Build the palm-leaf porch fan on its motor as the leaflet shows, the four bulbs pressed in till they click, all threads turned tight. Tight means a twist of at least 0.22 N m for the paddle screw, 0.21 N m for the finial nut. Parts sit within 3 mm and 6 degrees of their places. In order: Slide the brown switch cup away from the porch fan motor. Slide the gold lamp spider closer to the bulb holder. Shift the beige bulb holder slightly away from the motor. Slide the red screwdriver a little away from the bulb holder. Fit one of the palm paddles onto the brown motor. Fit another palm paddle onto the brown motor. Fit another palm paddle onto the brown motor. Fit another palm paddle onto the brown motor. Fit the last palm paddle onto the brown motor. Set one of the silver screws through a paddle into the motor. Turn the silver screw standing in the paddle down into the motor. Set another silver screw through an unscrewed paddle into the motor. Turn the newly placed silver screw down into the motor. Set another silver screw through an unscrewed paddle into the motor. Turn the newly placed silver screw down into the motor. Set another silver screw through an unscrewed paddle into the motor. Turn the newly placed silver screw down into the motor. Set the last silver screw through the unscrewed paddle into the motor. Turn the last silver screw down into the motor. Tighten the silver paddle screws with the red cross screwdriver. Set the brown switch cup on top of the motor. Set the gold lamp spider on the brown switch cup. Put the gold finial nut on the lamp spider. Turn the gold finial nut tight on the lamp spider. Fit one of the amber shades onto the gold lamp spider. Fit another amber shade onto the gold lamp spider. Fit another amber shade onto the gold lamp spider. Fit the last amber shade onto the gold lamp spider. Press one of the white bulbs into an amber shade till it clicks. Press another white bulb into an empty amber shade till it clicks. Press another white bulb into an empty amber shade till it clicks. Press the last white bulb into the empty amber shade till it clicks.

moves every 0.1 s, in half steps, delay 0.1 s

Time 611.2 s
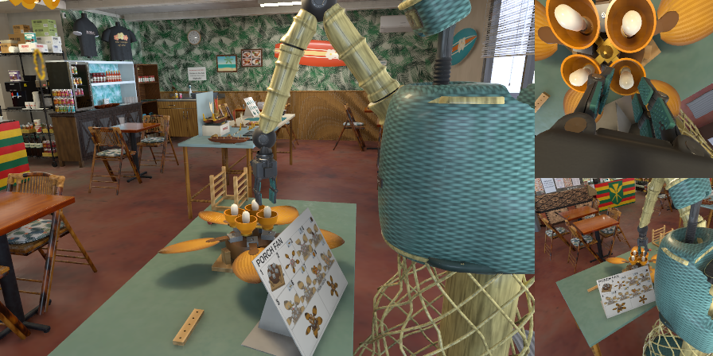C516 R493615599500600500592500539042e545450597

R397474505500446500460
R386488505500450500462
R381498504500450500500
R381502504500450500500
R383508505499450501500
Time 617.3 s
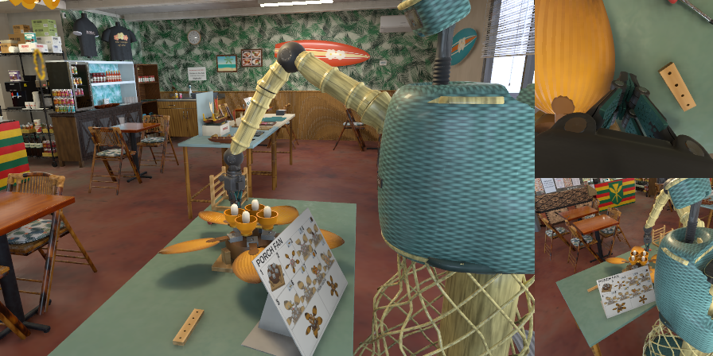C516 R463653664500600500575500566000e524494649

R497526497
R497510494
R496502493
R496500493
R494500495
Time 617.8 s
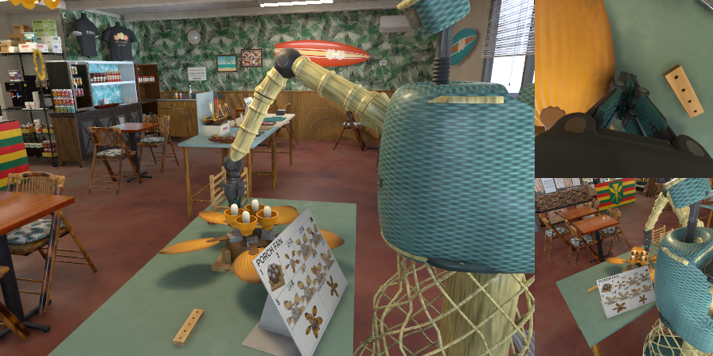C516 R462657663500600500575500566000e522497649

R494498495
hold
hold
hold
hold
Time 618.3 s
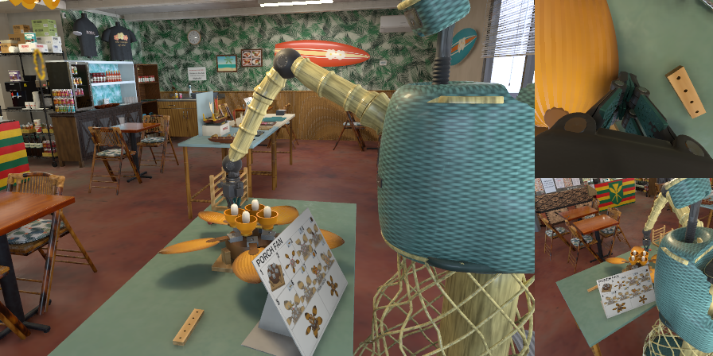C516 R461657662500600500575500566000e521497648

R506496503
R509490505
R506470505
R501450501
R499424499
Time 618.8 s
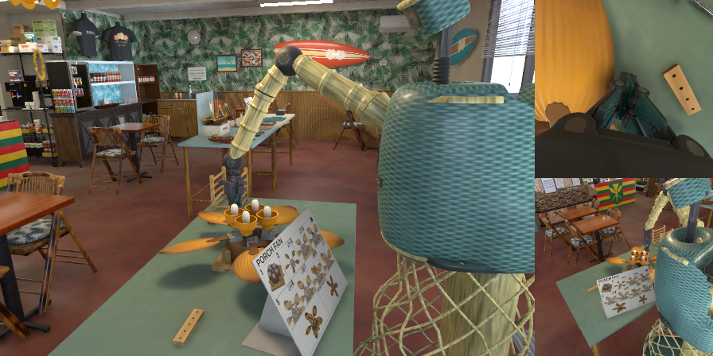C516 R462651663500600500575500566000e525492649

R501406499500500500540
R501390499500500500540
R500382500501500499540e556428490
R501380499501500499540
R504380496500500500540
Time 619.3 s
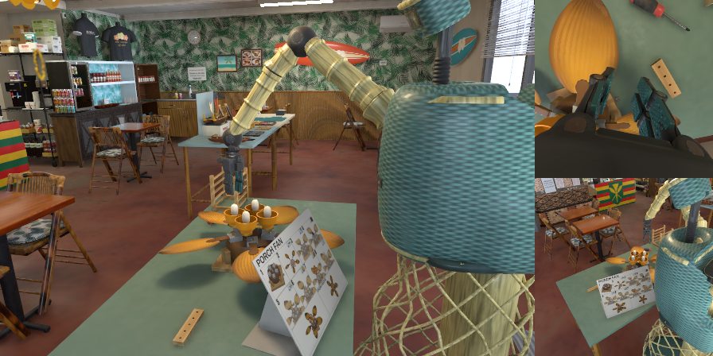C516 R462622663499600500575500566055e539473646

R521384487
R543396477
R571420465500500497500
R589446454e576436475
R592472454e567448478
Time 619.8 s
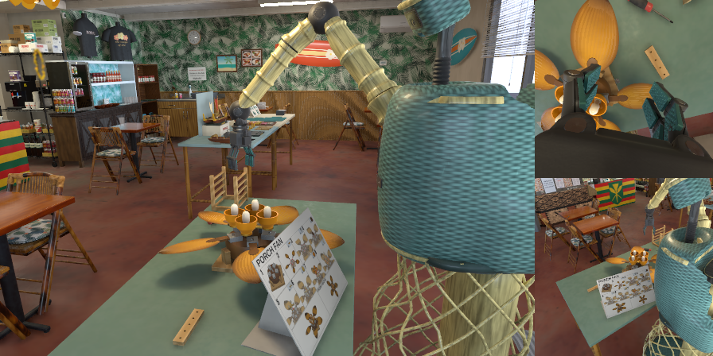C516 R476598656499600500575500566080e558454639

R586486457e556458478
R564496467
R539498479
R517500491
hold
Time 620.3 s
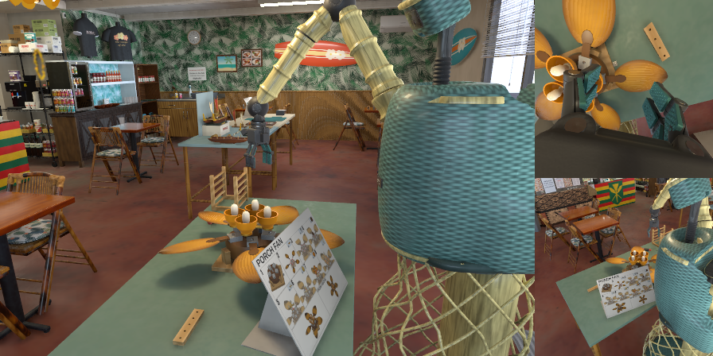C516 R491596649500600500575500566080e568447635

hold
hold
hold
hold
hold
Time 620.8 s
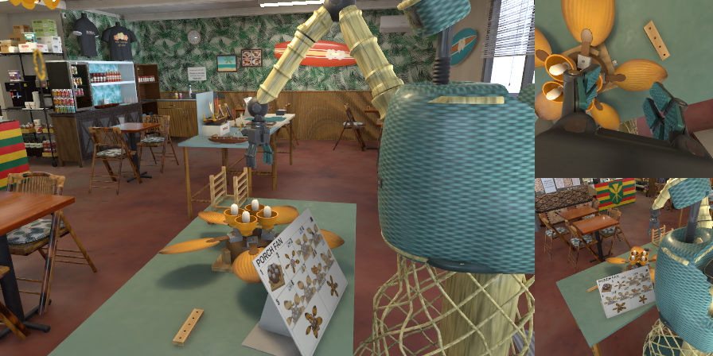C516 R491596649500600500575500566080e568447635

hold
hold
hold
hold
hold
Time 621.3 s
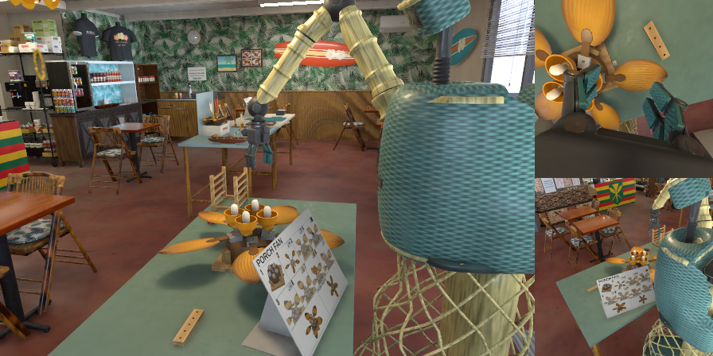C516 R491596649500600500575500566080e568447635

done
